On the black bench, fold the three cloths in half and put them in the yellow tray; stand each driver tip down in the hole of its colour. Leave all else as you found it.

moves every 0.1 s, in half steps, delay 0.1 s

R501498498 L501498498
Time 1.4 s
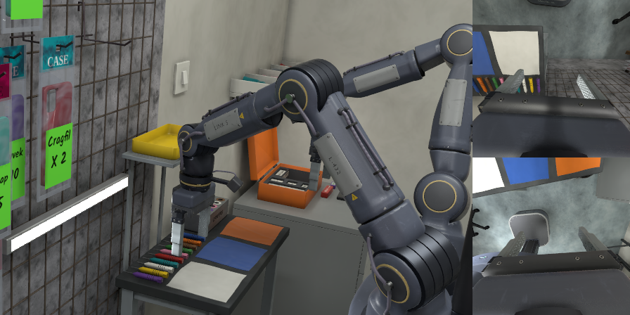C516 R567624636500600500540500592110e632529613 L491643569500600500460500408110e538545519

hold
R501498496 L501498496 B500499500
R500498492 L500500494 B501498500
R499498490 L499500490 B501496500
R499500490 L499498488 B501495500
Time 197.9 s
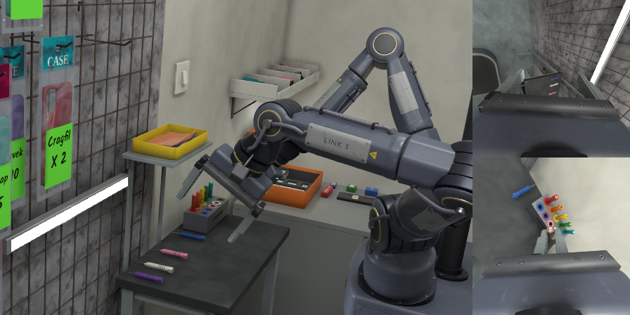C516 R516642676433571523455437563014e603539671 L499608521455587521418450528110e594563470

R499496527476524509500
R497496526477524508500
R497496526477526508500e502504508
R495496526476526509500e502506508
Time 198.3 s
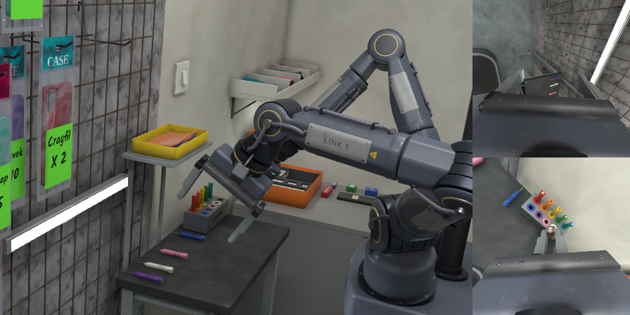C516 R515641681433571523470446579014e605541675 L499608521455587521418450528110e594563470

R493496527477524508500
R493498527477524508500
R492498529477524508500
R492498529477524508500
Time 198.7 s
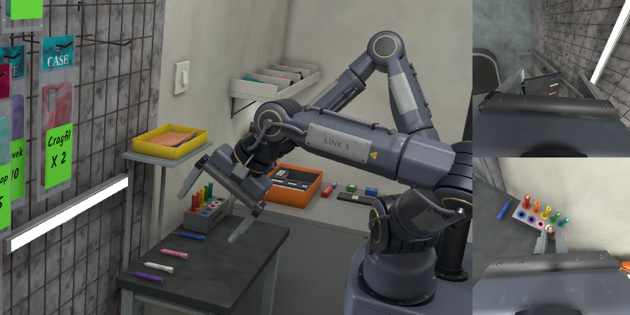C516 R513641687433571523489460591014e605542677 L499608521455587521418450528110e594563470

R491498527476524509500
R491498527476526509500
R489502528477526508500
R487504529477524508500
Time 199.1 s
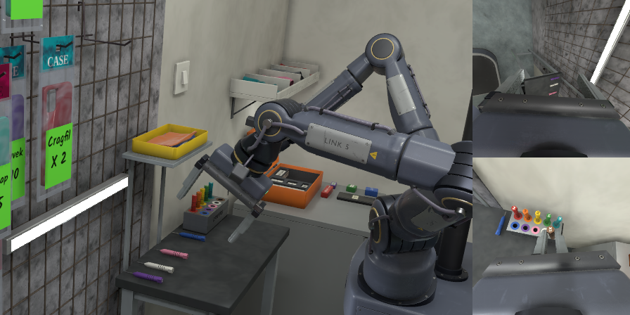C516 R511641693433571522509478597014e605544680 L499608521455587521418450528110e594563470

R487510529479522506500
R486510525483518505500
R490508515488512503500
R495504512492510502500
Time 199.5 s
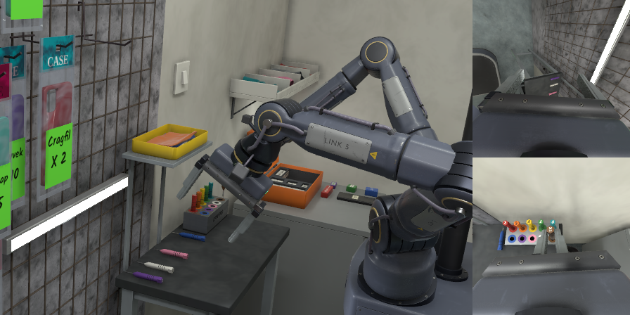C516 R507643699434572522528496596014e602547682 L499608521455587521418450528110e594563470

R497502505
R501500502498502501500
hold
hold
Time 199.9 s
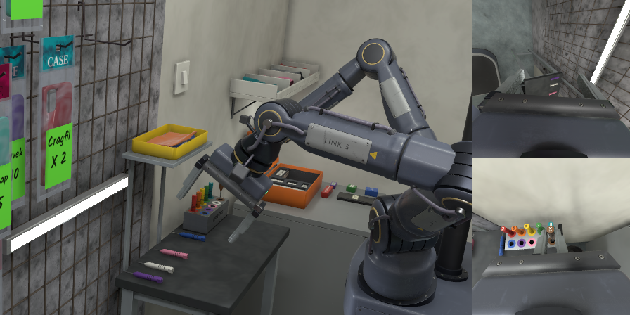C516 R506644701434572523533500594014e601548682 L499608521455587521418450528110e594563470

hold
R503502497498498501500
R503506495
R503510497498500499500
R504510499
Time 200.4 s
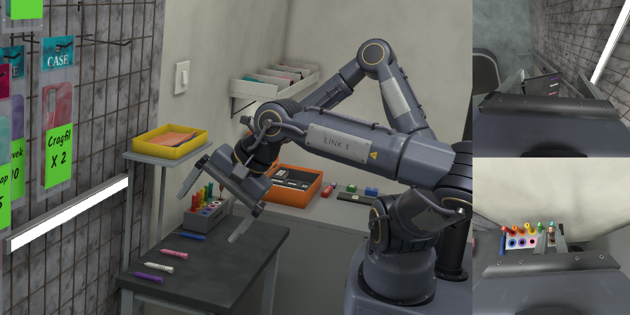C516 R506644700434572522532501595014e601548683 L499608521455587521418450528110e594563470

R502508499
R502510501
R502510501
R502510499
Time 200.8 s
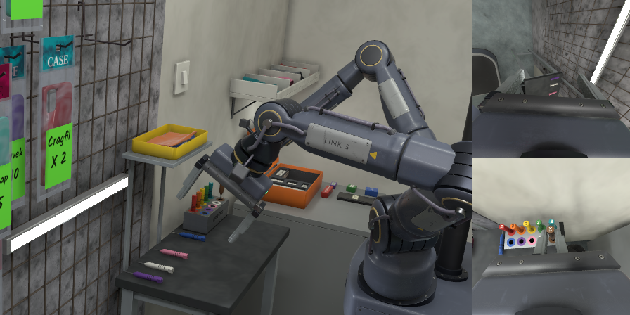C516 R506647700435573521533502594014e600549684 L499608521455587521418450528110e594563470

R502512499
R502510501
R502508501
R502508499
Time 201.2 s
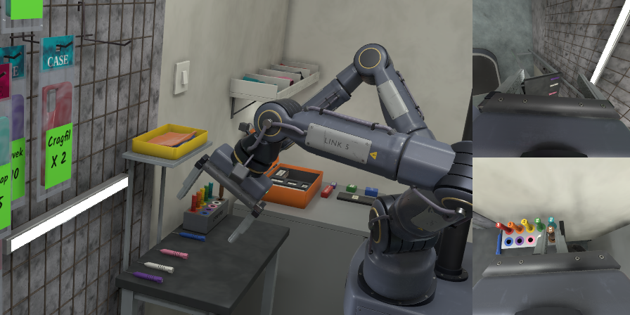C516 R506650700435573521533502594014e600552687 L499608521455587521418450528110e594563470

R502510499
R502510499
R502510501
R502510499
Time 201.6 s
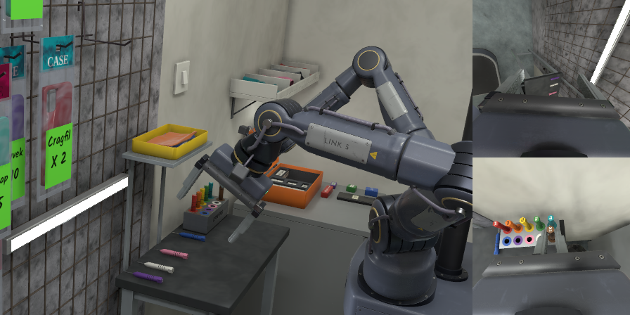C516 R506652700435573521533502594014e600554689 L499608521455587521418450528110e594563470

R502510499
R502510501
R502510499
R502510499
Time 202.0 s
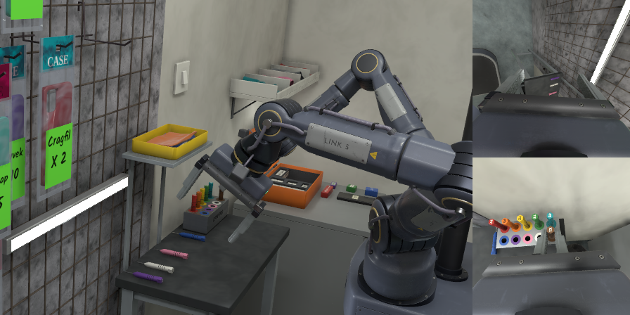C516 R506654700435573521533502594014e600557691 L499608521455587521418450528110e594563470

R502510499
R502508499
R502504499
R502502501
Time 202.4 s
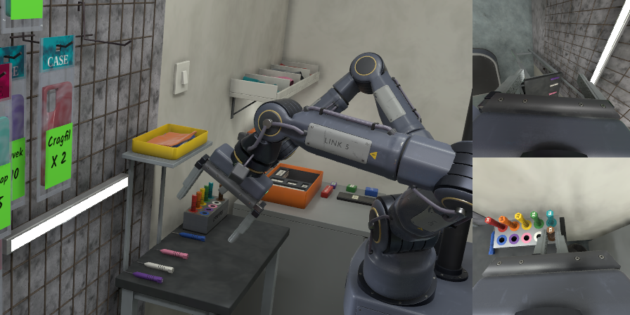C516 R506657700435573521533502594014e600559693 L499608521455587521418450528110e594563470

hold
hold
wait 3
R502502501
hold
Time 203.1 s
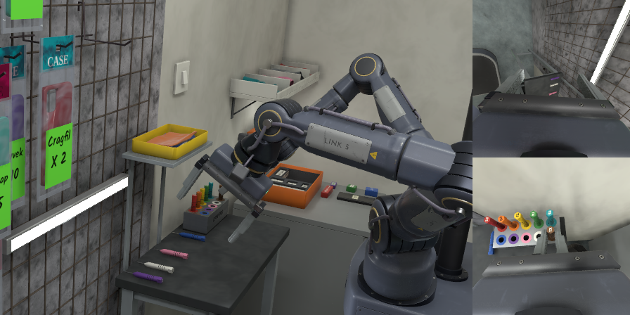C516 R506657700434573521533502595014e600559693 L499608521455587521418450528110e594563470

hold
R502502501500500500510
R502502499500500500506
hold
R502502499
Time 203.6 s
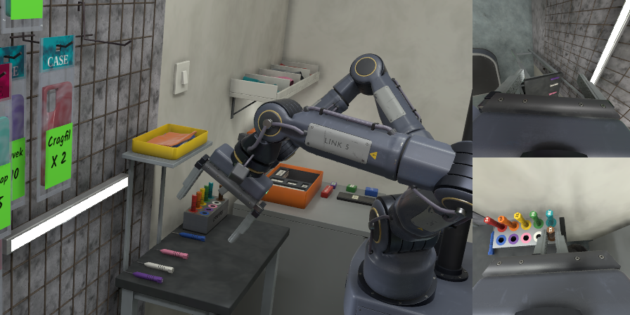C516 R506657700434572521533502595015e600560694 L499608521455587521418450528110e594563470

hold
hold
R504496499
R506494498
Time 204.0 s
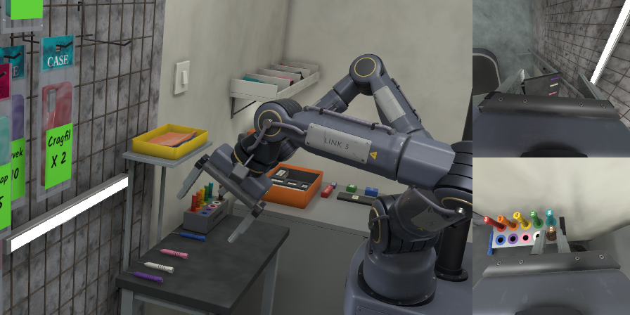C516 R506658700434573521533502595020e600560694 L499608521455587521418450528110e594563470

R510490497
R513484496
R517480495
R521478492e515476487
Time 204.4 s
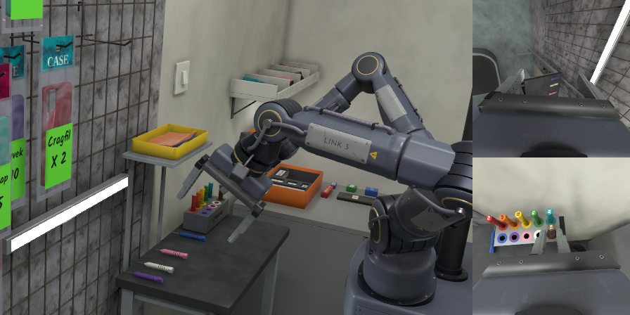C516 R507656700434573521533502594020e602558693 L499608521455587521418450528110e594563470

R519480495e513478488
R512490497
hold
hold
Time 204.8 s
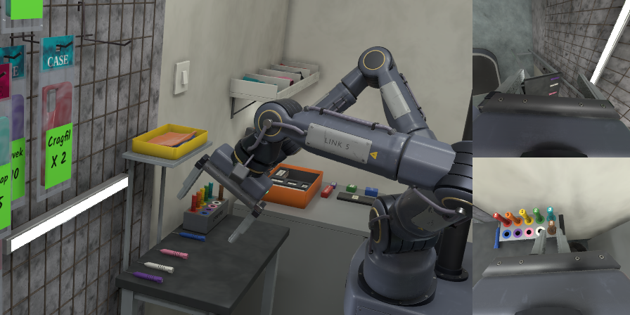C516 R511652699434572521532502595020e605554691 L499608521455587521418450528110e594563470

hold
R506494492504496499500
R512492484510490497500
R518488474514486498500
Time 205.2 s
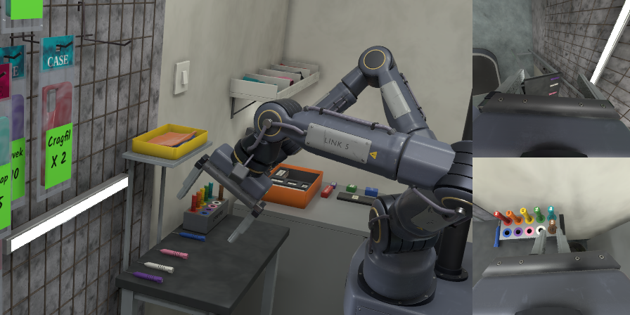C516 R512652698434573521530500595020e605554691 L499608521455587521418450528110e594563470

R520486467518482497503
R522486461521480494500
R519486457525478493500
R511490457526476495500
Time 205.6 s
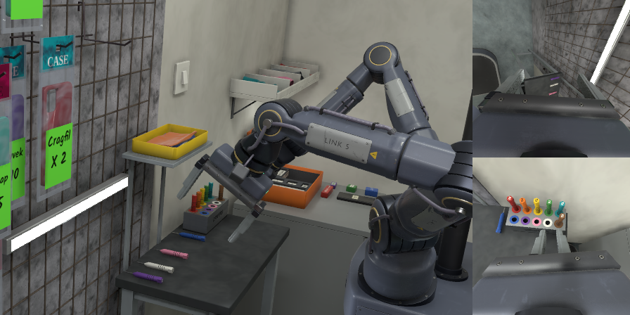C516 R516649690434572522517485597020e607551689 L499608521455587521418450528110e594563470

R501494460525474493500
R494496462524474491500
R490496463523476492500
R490500463523476493500e474492474
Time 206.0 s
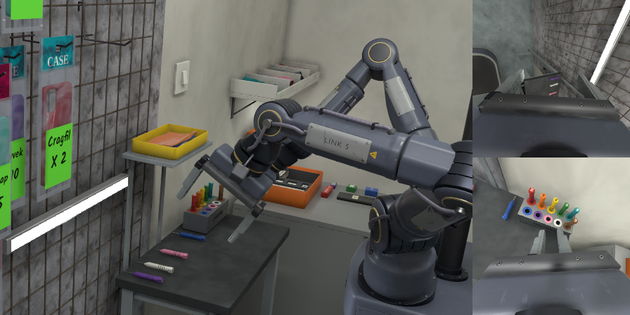C516 R516648681433571523497466594023e604548685 L499608521455587521418450528110e594563470

R490500463523476493500
R489500462523476492500
R488500464523476492500
R488500464523476492500
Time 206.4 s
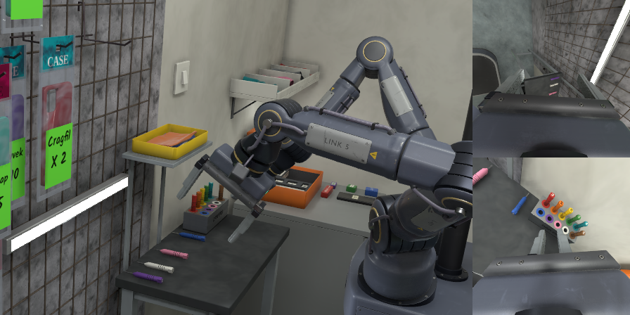C516 R513648674433570523480453586023e599546679 L499608521455587521418450528110e594563470

R487500462523476492500
R489500462524474491500
R489500460524474491500
R489500462523476492500
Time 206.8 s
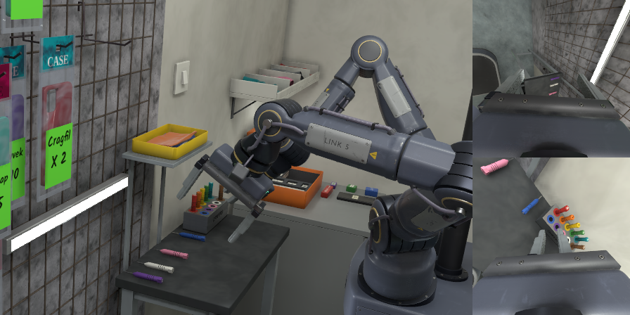C516 R510649665433571523459439568023e593545672 L499608521455587521418450528110e594563470

R487500462523476492500
R487500462523476493500
R487500462523476493500
R489500462523476492500
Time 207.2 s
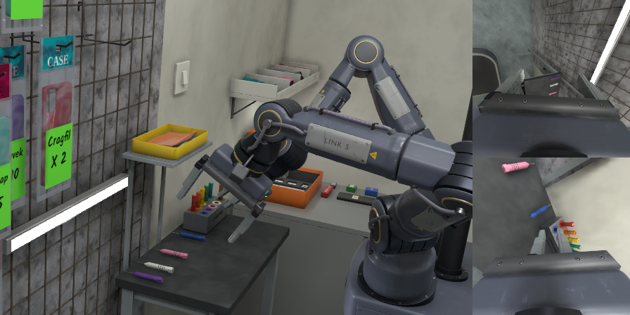C516 R507649656433570523445431547023e588545665 L499608521455587521418450528110e594563470

R489500460523474492500
R487500462523476492500e481498455
R487502462524476491500e480498452
R489502462523476492500e482500457
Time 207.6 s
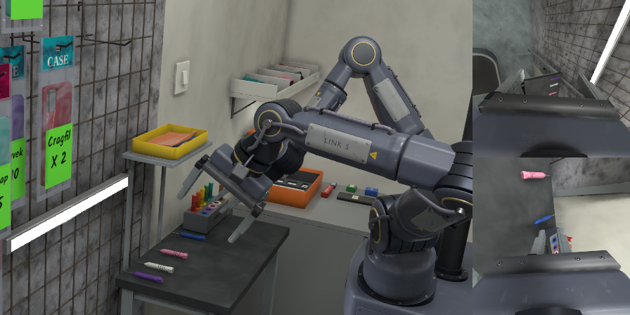C516 R504649647433571523433429523023e584545656 L499608521455587521418450528110e594563470

R487502462523474492500e484502459
R487502462523474493500
R489502462523474493500
R487502462523476492500
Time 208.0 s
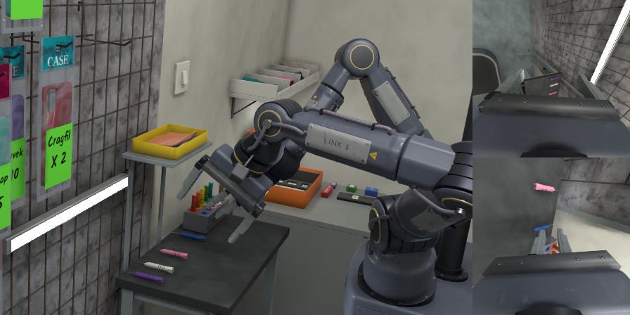C516 R501650638433570523427432496023e581545647 L499608521455587521418450528110e594563470

R487504460523476492500
R486506458524476491500
R487506462524476491500
R487508460523474493500
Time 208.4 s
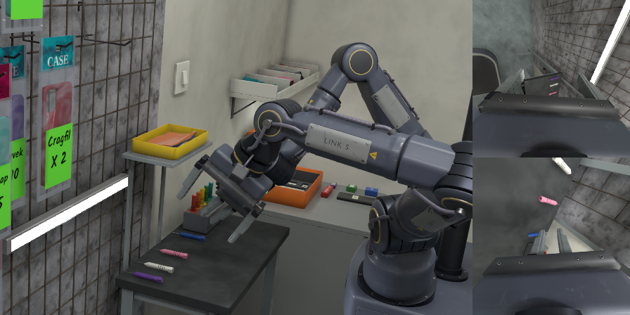C516 R498651631433571523426438474023e578546638 L499608521455587521418450528110e594563470

R487510460523476493500
R488508464523476492500
R487508462523476492500
R487512462523474492500
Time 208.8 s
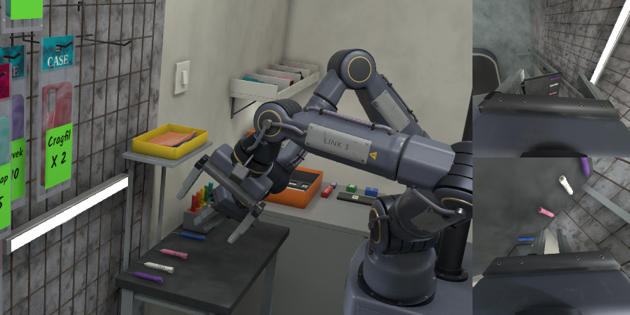C516 R494654621433571523430451448023e575549630 L499608521455587521418450528110e594563470

R487514462523474492500
R486514465523474492500
R486514466523476493500
R486516465523476493500
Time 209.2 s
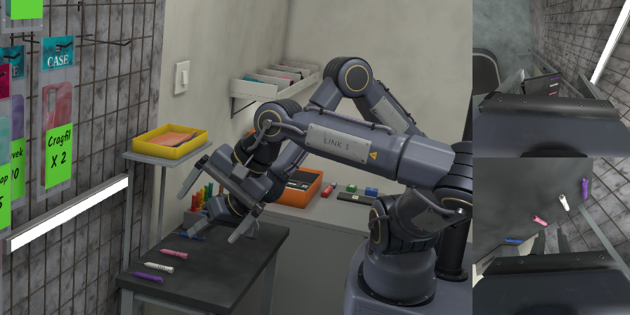C516 R491657613433571523440467427023e572553623 L499608521455587521418450528110e594563470

R486518466523476492500
R482528472523476492500
R475538476521476494500
R472542481519478495500
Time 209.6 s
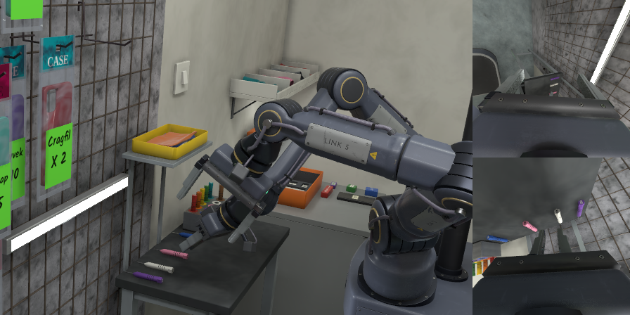C516 R486663605433571523453484413023e569559617 L499608521455587521418450528110e594563470

R473538487515484494500
R481530491511488495500
R488518495508492498500
R496510499
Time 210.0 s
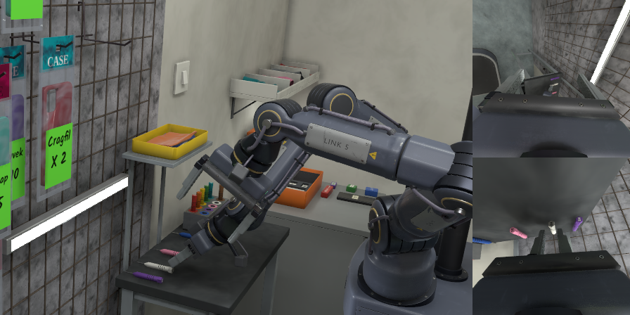C516 R481671602433571523463496407023e564568613 L499608521455587521418450528110e594563470

hold
R502498501
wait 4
R502496499
hold
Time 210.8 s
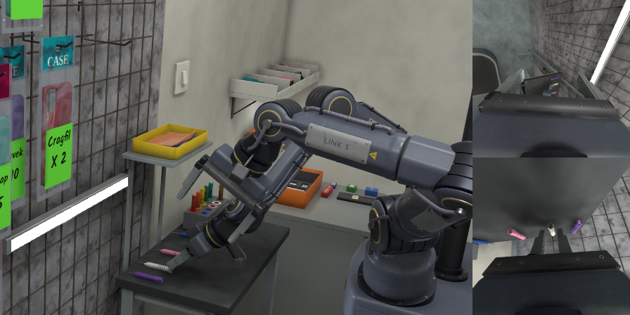C516 R480672602433571523464496407023e563569613 L499608521455587521418450528110e594563470

hold
hold
R499500504502498499500
R497502505504496499500
R493506506504494499500
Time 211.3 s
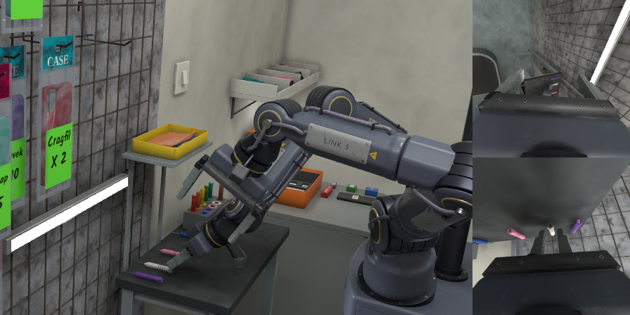C516 R480671602433571523464496407023e563569613 L499608521455587521418450528110e594563470

R489510505504494499500
R489512505
R491510505
R493508504
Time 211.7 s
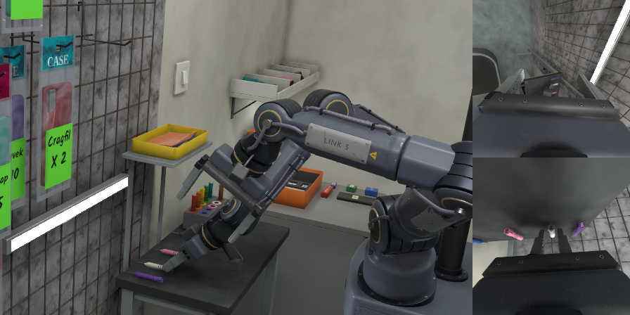C516 R478674603433571523468500405023e562572613 L499608521455587521418450528110e594563470

R495506504
R499502502
hold
hold
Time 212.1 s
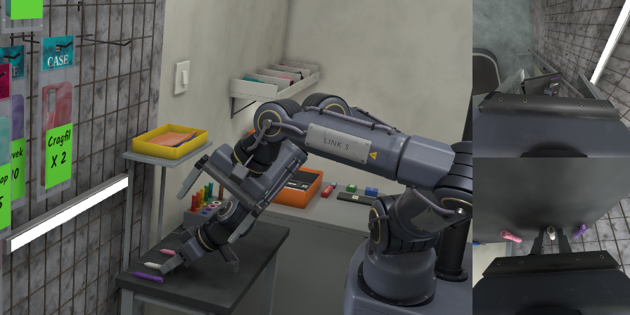C516 R476676604433571523468500405023e561574613 L499608521455587521418450528110e594563470

hold
R502498499500500500497
hold
R502498501
R502498501500500500497
hold
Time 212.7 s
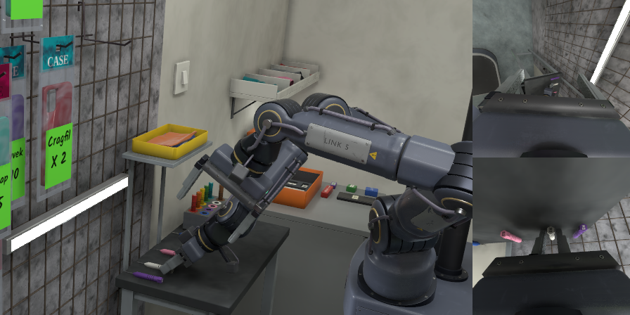C516 R476676604433571523468500405020e561574613 L499608521455587521418450528110e594563470

R502498501501500502497
hold
R502498501500500500497
hold
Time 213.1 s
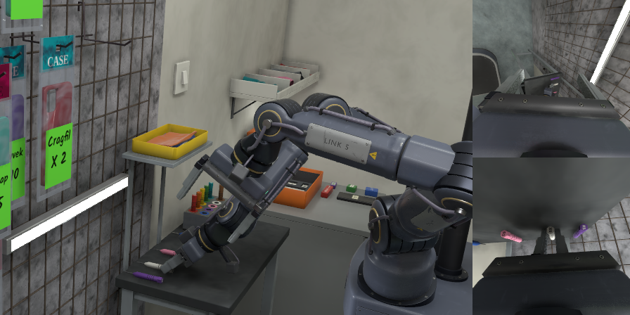C516 R476676604433570523468500405015e561574613 L499608521455587521418450528110e594563470

R502498501500500500497
hold
R502498499500500500497
hold
hold
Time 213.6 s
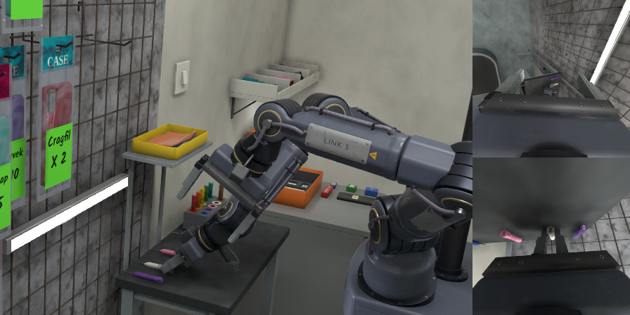C516 R476676604433571523468500405015e561574613 L499608521455587521418450528110e594563470

hold
R504486501
R508474500
R512462497498502501500
R516458498494504502500
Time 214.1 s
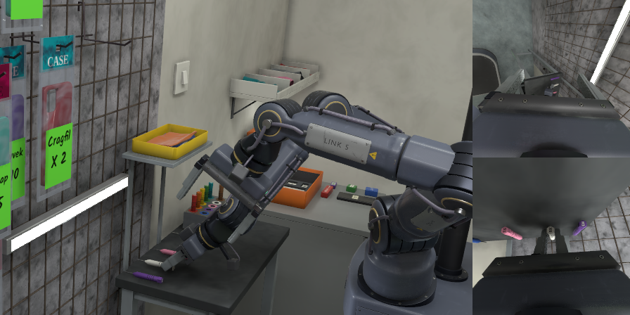C516 R477673604433571523468500405014e561572614 L499608521455587521418450528110e594563470

R519458503487512506500
R523464508481522507500
R527466515477526508500
R529470523477526508500
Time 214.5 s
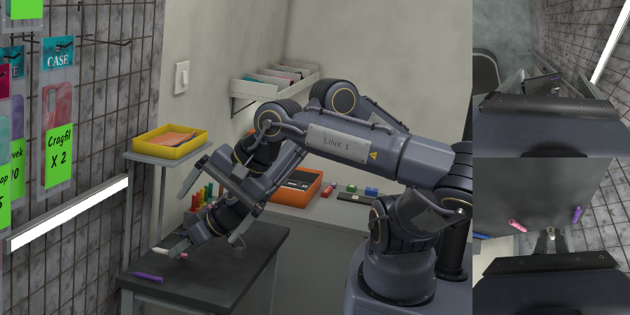C516 R480665604433571523459491409014e565564615 L499608521455587521418450528110e594563470

R531474531477524508500
R533476534476524509500
R533476536476526509500
R532478539476526509500
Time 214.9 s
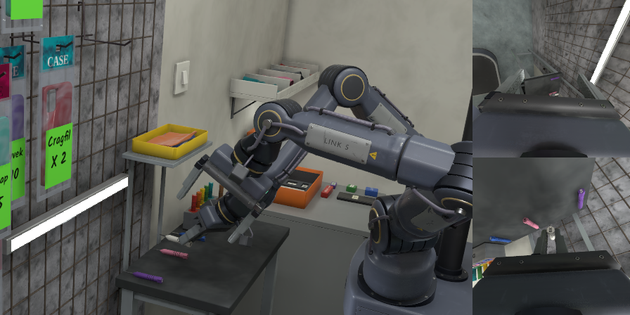C516 R487659610433570523444472422014e570556619 L499608521455587521418450528110e594563470

R528482540477526508500
R525482539477526508500
R522480535476524509500
R522480533476524509500
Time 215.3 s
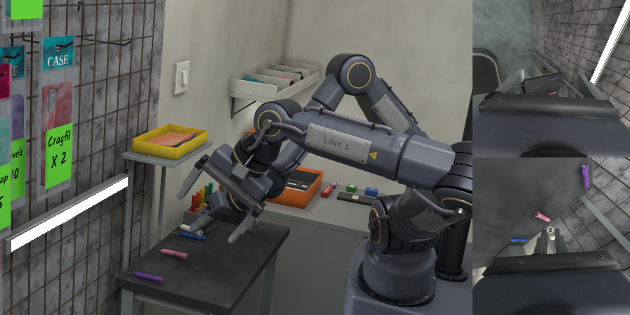C516 R492655618433570523433455441014e574550625 L499608521455587521418450528110e594563470

R522482535477526507500
R521482538477526507500
R522482540477526508500
R521482538477524508500
